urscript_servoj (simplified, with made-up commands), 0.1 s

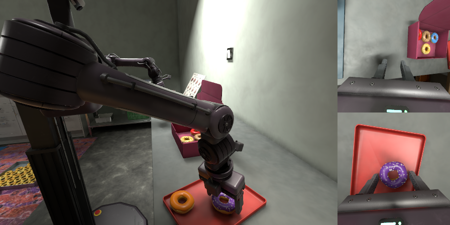R joints 93 69 -118 90 -50 4 -101, 510 -395 32, 22 14 -97, 53 -85 0, 80. L joints 104 84 -108 112 -59 12 -60, 472 308 169, 28 -40 -87, -7 -92 39, 35. Torso joints 733. Base. Camera 306 -732 431, 16 94 -31, 98 -19 -6
right: servoj([1.6168, 1.2032, -2.0606, 1.5623, -0.8669, 0.0718, -1.7580])
right: rq_move(69)
left: servoj([1.8121, 1.4693, -1.8771, 1.9595, -1.0382, 0.2161, -1.0484])
left: rq_move(174)
set_torso([0.733])
set_base([0.000, 0.000, 0.0000])

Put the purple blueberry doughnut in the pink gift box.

right: servoj([1.5864, 1.1878, -2.0625, 1.5405, -0.8294, 0.0751, -1.7606])
right: rq_move(76)
set_base([0.000, 0.000, -0.0001])
